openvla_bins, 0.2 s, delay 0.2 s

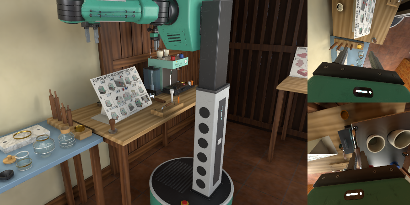R 24 -427 1894, 2 94 35, 64 -28 72, 13. L -345 -348 1342, 2 93 36, 78 21 -59, 64. Base. Camera 628, -2 -94 -35

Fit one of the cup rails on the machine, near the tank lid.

128 128 127 128 128 128 0 128 128 128 128 128 128 149 128 128 128
